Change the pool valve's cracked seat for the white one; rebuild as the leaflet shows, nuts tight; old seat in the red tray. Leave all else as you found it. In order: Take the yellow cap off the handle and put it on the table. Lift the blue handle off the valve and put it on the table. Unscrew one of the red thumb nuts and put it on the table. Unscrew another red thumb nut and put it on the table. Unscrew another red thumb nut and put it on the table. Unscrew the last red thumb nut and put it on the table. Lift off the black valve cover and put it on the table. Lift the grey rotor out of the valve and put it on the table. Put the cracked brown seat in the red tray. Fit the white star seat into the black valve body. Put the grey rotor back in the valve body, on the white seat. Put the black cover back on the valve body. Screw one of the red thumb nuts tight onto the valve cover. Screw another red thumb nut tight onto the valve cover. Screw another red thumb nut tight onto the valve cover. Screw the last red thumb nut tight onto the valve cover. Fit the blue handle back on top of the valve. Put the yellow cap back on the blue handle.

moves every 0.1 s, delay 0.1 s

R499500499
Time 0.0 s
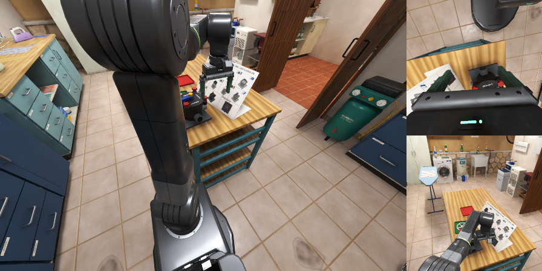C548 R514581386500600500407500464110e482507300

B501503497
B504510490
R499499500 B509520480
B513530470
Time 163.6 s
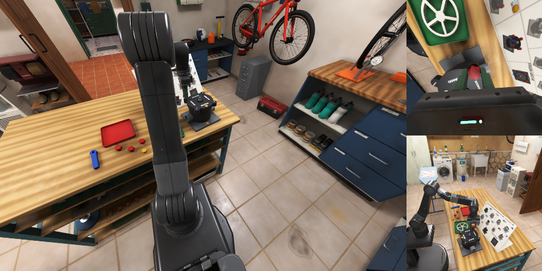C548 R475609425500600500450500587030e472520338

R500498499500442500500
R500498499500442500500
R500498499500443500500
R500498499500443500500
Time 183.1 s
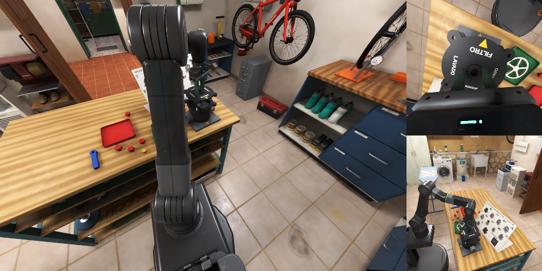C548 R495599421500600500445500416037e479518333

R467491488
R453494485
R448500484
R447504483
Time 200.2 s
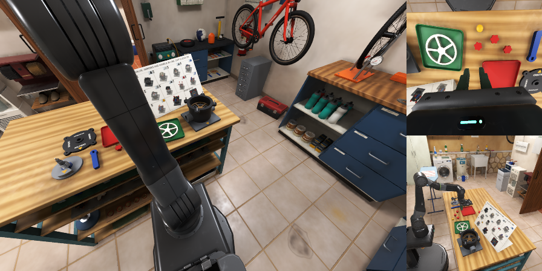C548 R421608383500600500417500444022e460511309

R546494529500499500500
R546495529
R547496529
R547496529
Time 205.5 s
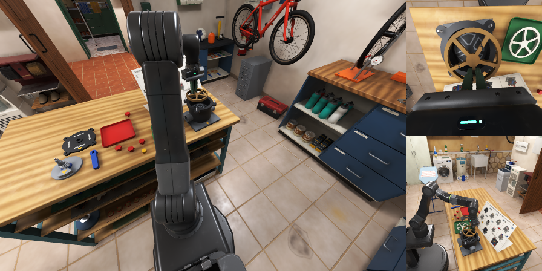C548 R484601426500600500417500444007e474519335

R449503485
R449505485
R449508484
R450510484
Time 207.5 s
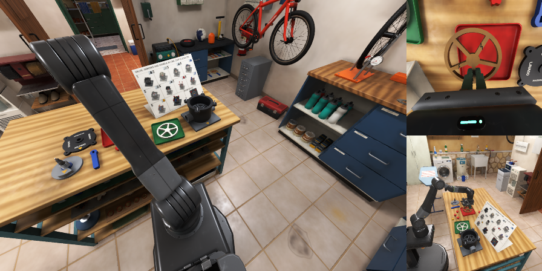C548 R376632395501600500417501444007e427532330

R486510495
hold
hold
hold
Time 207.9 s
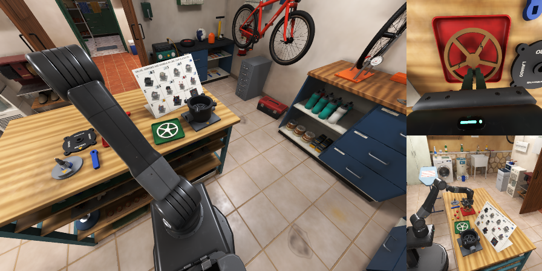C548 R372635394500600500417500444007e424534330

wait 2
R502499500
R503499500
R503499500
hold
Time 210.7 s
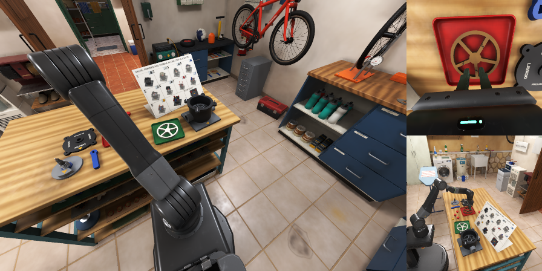C548 R380634395500600500414500449022e429530330

R553485502500511500500
R554489502500511500500
R554490503500511500500
R555491503500510500500
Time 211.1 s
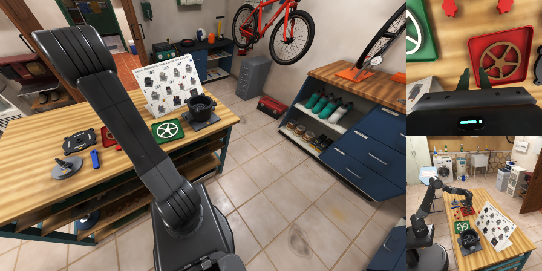C548 R400629396500600500408500462022e442522327

R555493502500510500500
R555494502500511499500
R555495502500511499500
R555497503500511500500
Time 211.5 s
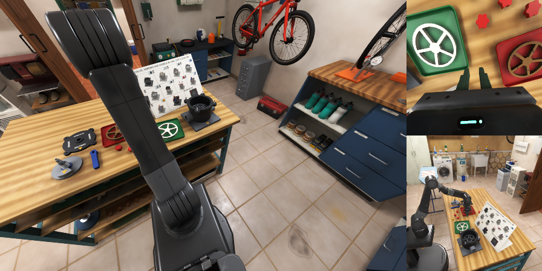C548 R424626397500600500403500477022e454517325

R553500502500510500500
R545504502500509499500
R534508501500507499500
R518506500500504499500
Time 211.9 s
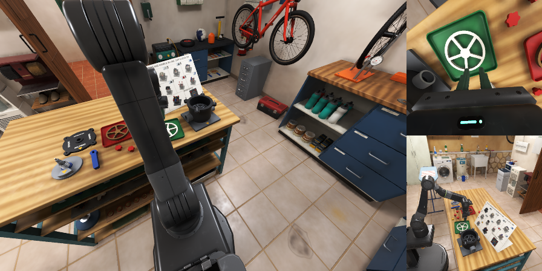C548 R444627398500600500400500492022e461515325

hold
hold
R500499499
hold
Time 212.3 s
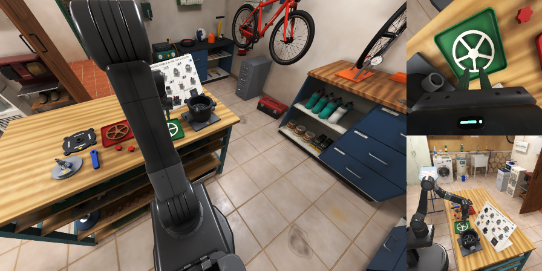C548 R447629398500600500400500494022e462515325

hold
R500500499
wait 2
R500499499
hold
R500506499
R500518499
R500526499
R500526499
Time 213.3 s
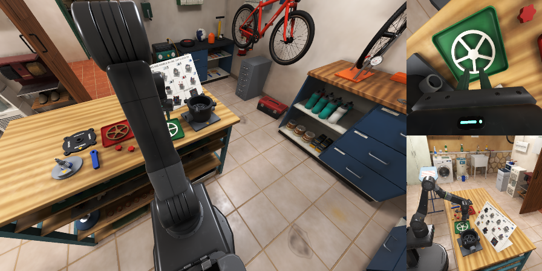C548 R447634398500600500400500494022e460517329

R500521499
R501516498
R501509499
R500503499
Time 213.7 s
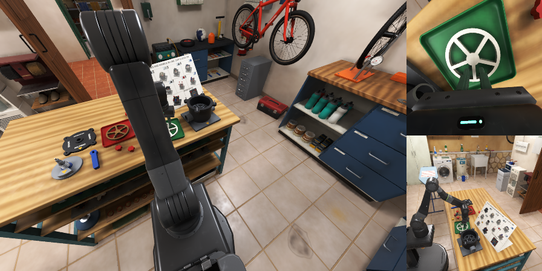C548 R447643398500600500400500494022e458520333

R500500499
hold
R500499500501500500478
hold
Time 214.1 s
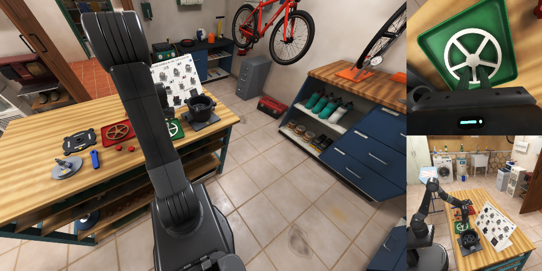C548 R447643398500600500400500494022e458520333

hold
hold
hold
hold
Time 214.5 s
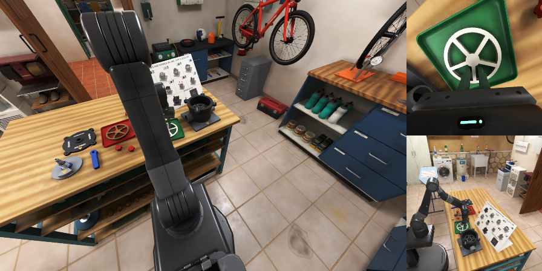C548 R447643398500600500400500494007e458520333

hold
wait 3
R501489499
R501477499500499500500
R503464500500496500500
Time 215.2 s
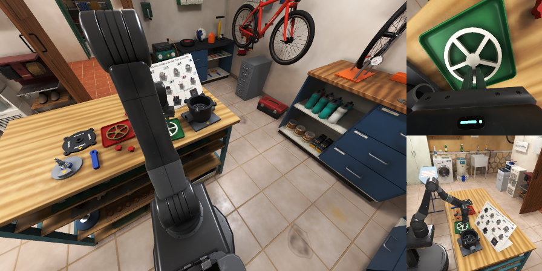C548 R447637398500600501400500492007e460518330

R505455503500492500500
R510452506499490500500
R516454509499490500500
R522458514500490500500
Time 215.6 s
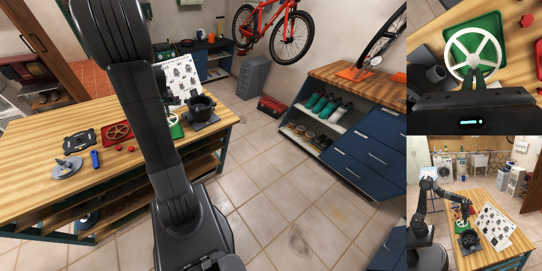C548 R451619401500600500402500480007e465514322

R527462517500490500500
R532469520500490500500
R535474523500490500500
R538481525500490500500
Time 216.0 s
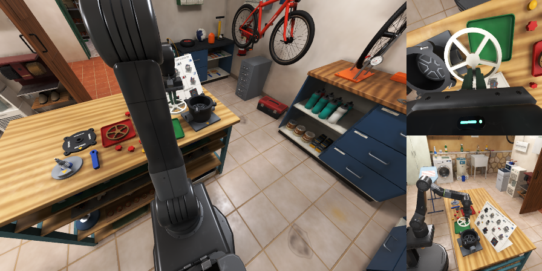C548 R465605410499600500406499465007e470514323

R540487526500491499500
R541493527500491499500
R541500527500490500500
R538510524501490500500
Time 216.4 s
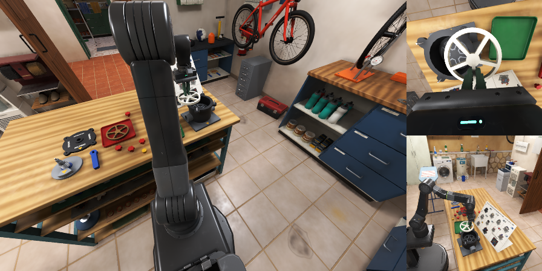C548 R482602422499600499413499451007e475518333

R531518520501491499500
R518520511501494499500
R506517503
R500509499500499500500
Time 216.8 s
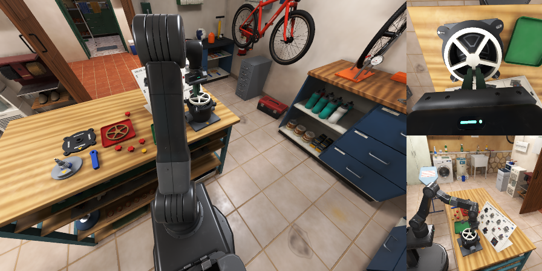C548 R491610427500600500417500444007e478522340

hold
R500500499
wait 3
R499499498
R498499498
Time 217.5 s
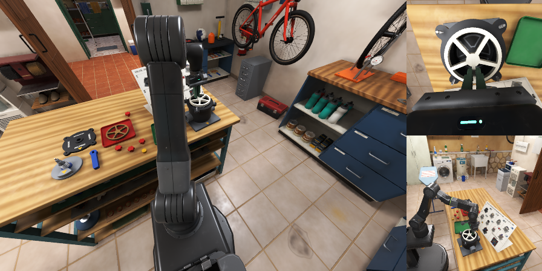C548 R491611428500600500418500443007e478522341

hold
hold
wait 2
R501501499
R501503499
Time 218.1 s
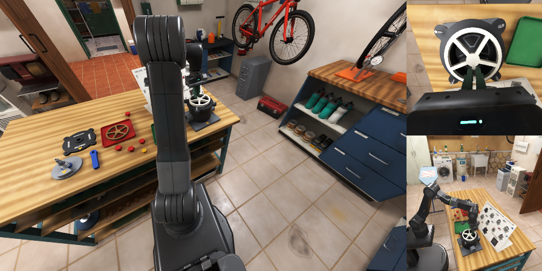C548 R491611428500600500418500443007e478522341

R501505499
R500505499
R500505499
R500504499
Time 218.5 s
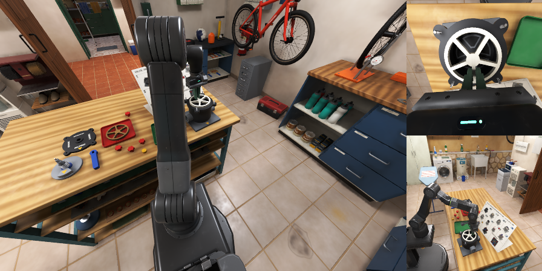C548 R491614428500600500418500443007e478523342

R500504499
R499505499
R499505499
R500505499
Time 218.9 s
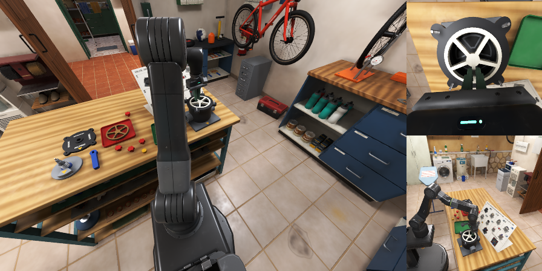C548 R491616428500600500418500443007e478523343

R500505499
R500504498
R499504498
R500504499
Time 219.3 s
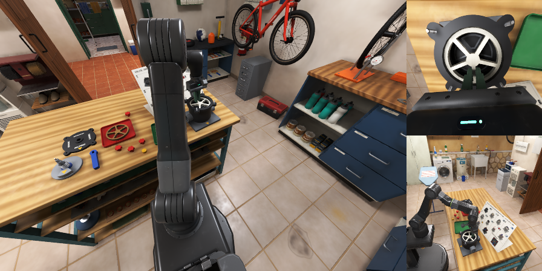C548 R492619427500600500418500443007e478524343

R500505500
R500505499
R499505498
R499504498
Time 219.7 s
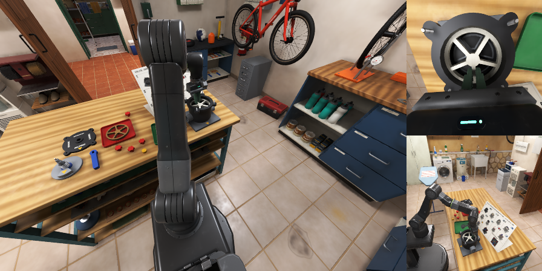C548 R491621428500600500418500443007e478524344

R500504499
R500505499
R500505499
R500505499
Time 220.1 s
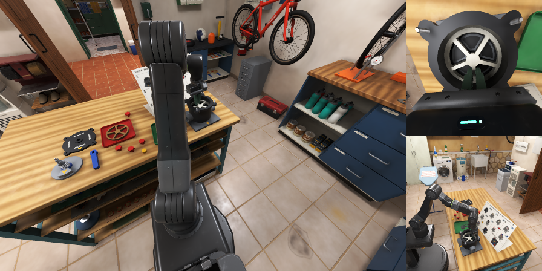C548 R491624428500600500418500443007e478525345

R500505499
R499505499
R499503499
R500501499
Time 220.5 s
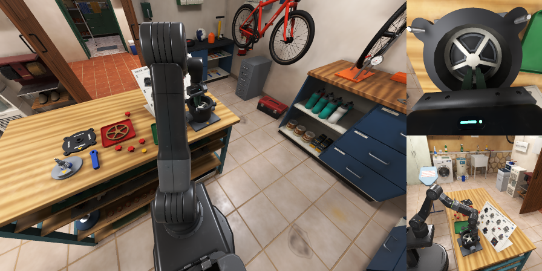C548 R491626428500600500418500443007e478525346

hold
R500500499500501500500
hold
hold
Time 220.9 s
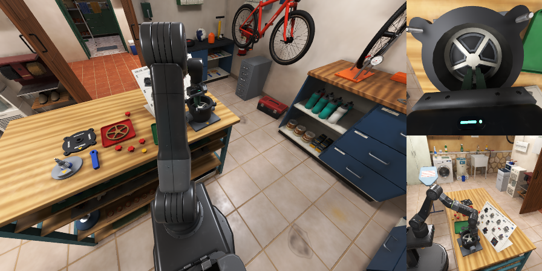C548 R492626428500600500417500444007e478525346

R500500498500500500515
hold
hold
hold
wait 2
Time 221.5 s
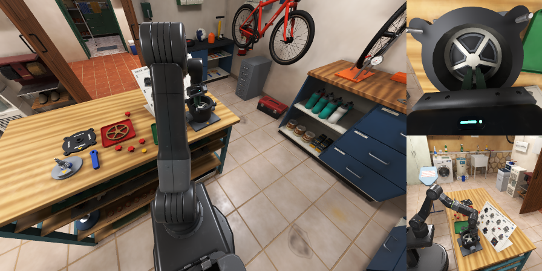C548 R492626428500600500417500444007e478525346

hold
hold
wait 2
R499488499
R499477499
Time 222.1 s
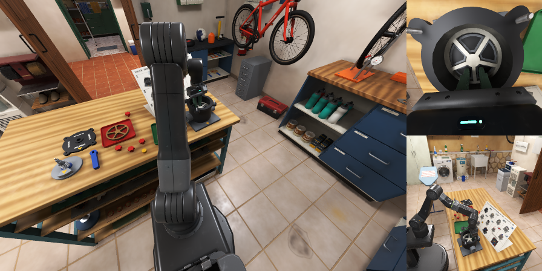C548 R492625427500600500417500444022e478525345

R500472499
R500473499
R500473499
R498473498
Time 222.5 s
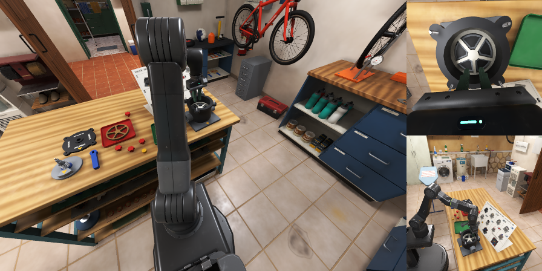C548 R492612427500600500417500444022e478522341

R488475492
R477478485500500500506
R465485477
R458491472
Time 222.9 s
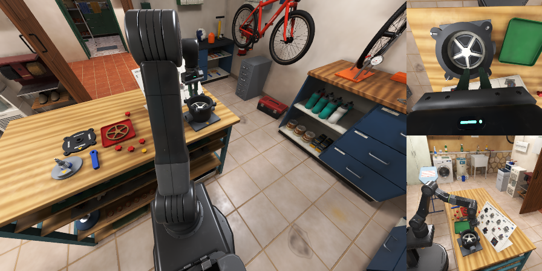C548 R482604422500600500417500444022e475518334

R454496470
R454498470
R454499470
R455500470
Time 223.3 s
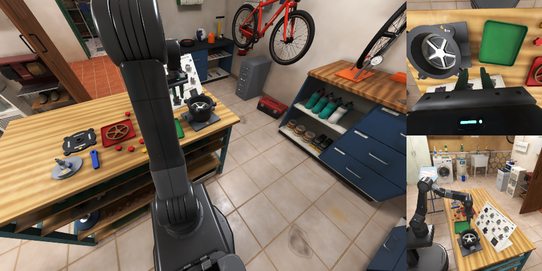C548 R462603409500600500417501444028e469513322

R455501470
R455501470
R455501470
R454502470
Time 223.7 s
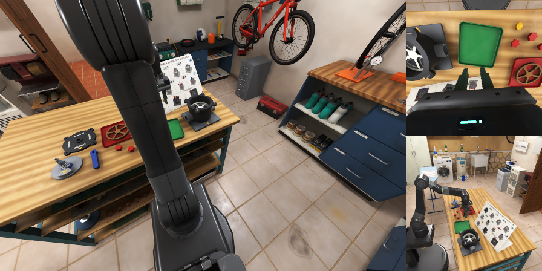C548 R443604397500600500417501444028e465511314

R454503470
R455503471
R455503471
R455503471
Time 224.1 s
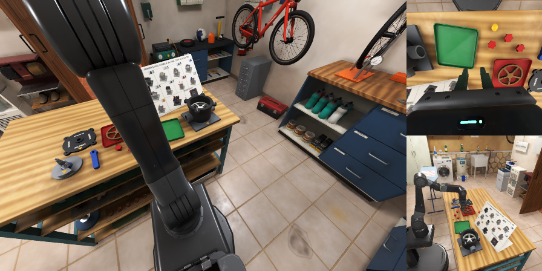C548 R422606384501600500417501444028e461510308

R455504470
R455504470
R455504471
R456504471
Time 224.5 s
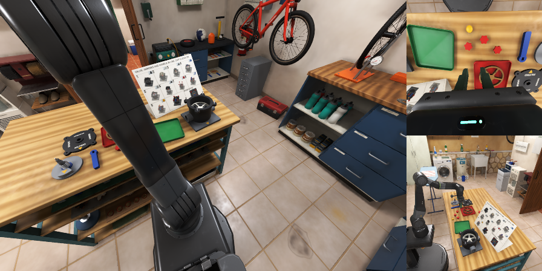C548 R400608370501600501417501444028e455511306

R456505471
R455505471
R455506471
R456506471
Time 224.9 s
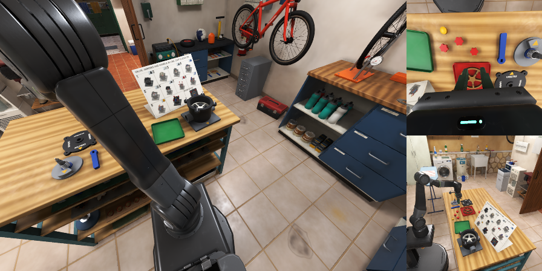C548 R383610359501600500417501444028e446513304

R456506471
R455506471
R456507471
R456508472
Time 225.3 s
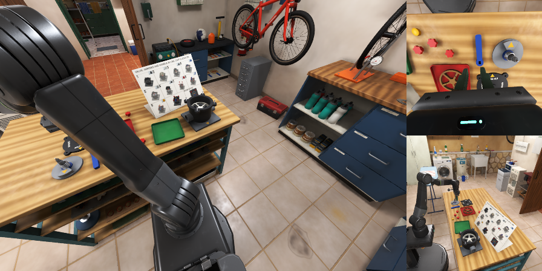C548 R360614345501600500417501444028e435517302

R456508472
R457509472
R464511476
R473512482
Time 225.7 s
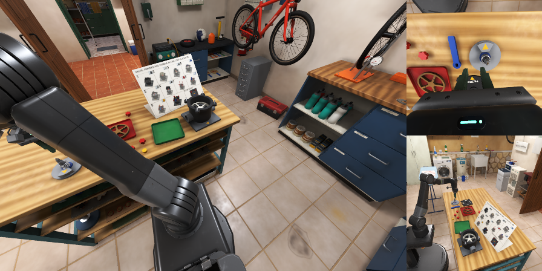C548 R343618334501600500417501444028e422524299

R486507490
hold
hold
hold
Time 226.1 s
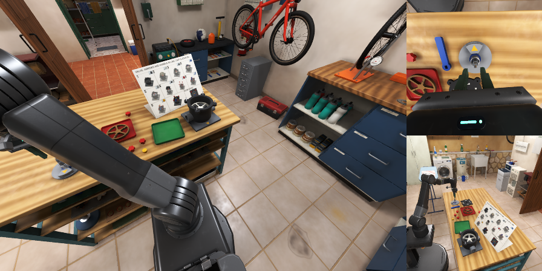C548 R341620332500600500417500444028e419526298

hold
hold
R502499501
R503499502
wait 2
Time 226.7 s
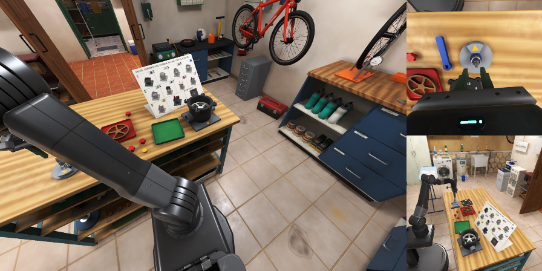C548 R341620333500600500417500444028e420526299

hold
R498514497500501500500
R496528496500502500500
R497528497500502500500
R500518499
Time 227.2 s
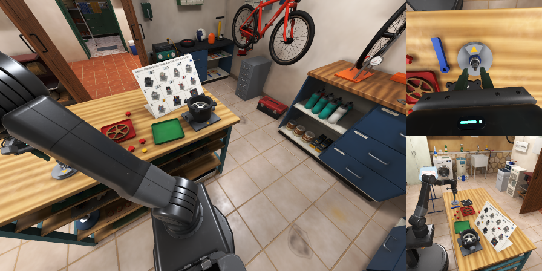C548 R340628332500600500416500445028e416528299

R502509499
hold
hold
R501498500500500500472
